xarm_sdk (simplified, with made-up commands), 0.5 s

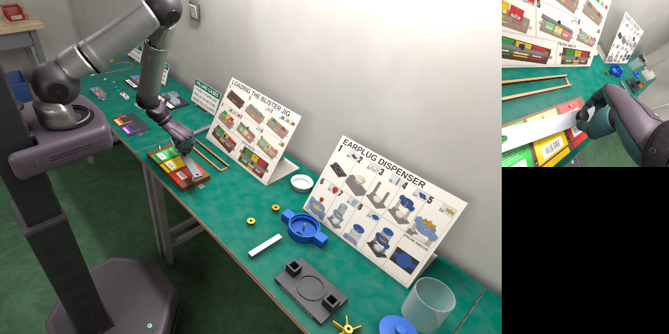R 414 -10 918, -1 0 -100, 61 -79 0, 10, tips 15 30 124, 16 63 125, 7 45 62, -10 42 56, -22 41 51. Base. Camera -114 -956 1683, 54 57 -62, 76 -65 5
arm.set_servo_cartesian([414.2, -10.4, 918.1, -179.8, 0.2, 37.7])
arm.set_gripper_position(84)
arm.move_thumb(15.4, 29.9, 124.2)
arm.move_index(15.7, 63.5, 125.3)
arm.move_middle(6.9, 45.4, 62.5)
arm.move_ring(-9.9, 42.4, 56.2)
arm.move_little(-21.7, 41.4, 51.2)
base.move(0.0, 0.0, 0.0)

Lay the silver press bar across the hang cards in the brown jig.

arm.set_servo_cartesian([398.6, 41.9, 890.4, -179.8, 0.1, 49.9])
arm.set_gripper_position(0)
arm.move_thumb(19.2, 63.0, 109.7)
arm.move_index(21.5, 32.5, 111.0)
arm.move_middle(6.9, 45.4, 62.4)
arm.move_ring(-10.0, 42.6, 55.8)
arm.move_little(-20.9, 40.6, 52.0)
base.move(0.0, -0.1, 0.0)
